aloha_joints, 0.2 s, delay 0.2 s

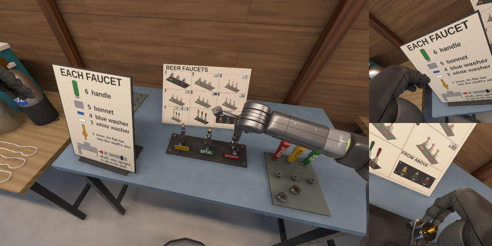R joints 55 58 -65 121 36 -94 88, 440 -287 129, 0 1 -100, 84 -54 -1, 21, tips 16 29 124, 24 65 125, 6 64 125, -10 43 56, -22 42 51. L joints 88 61 -36 127 86 -115 57, 341 270 423, 0 0 -100, -100 0 0, 96, tips 15 12 123, 21 -106 124, 4 -106 125, -13 -107 122, -28 -104 102. Torso joints 385. Base. Head -9 45. Camera 70 -12 619, 69 -11 -71, -16 -99 0
[1.539, 1.067, -0.634, 2.224, 1.507, -2.006, 0.996, 1.00, 0.015, 0.012, 0.123, 0.021, -0.106, 0.124, 0.004, -0.106, 0.125, -0.013, -0.107, 0.122, -0.028, -0.104, 0.102, 0.962, 1.017, -1.126, 2.114, 0.622, -1.639, 1.534, 0.21, 0.016, 0.029, 0.124, 0.024, 0.065, 0.125, 0.006, 0.064, 0.125, -0.010, 0.043, 0.056, -0.022, 0.042, 0.051, 0.385, 0.000, 0.000, 0.000, -0.163, 0.794]

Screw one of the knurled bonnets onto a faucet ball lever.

[1.538, 1.066, -0.634, 2.223, 1.507, -2.006, 0.996, 1.00, 0.015, 0.012, 0.123, 0.021, -0.106, 0.124, 0.004, -0.106, 0.125, -0.013, -0.107, 0.122, -0.028, -0.104, 0.102, 0.966, 0.987, -1.123, 2.097, 0.612, -1.705, 1.588, 0.06, 0.017, 0.040, 0.121, 0.023, 0.061, 0.124, 0.006, 0.061, 0.124, -0.010, 0.042, 0.056, -0.021, 0.042, 0.052, 0.385, 0.000, 0.000, 0.000, -0.164, 0.794]
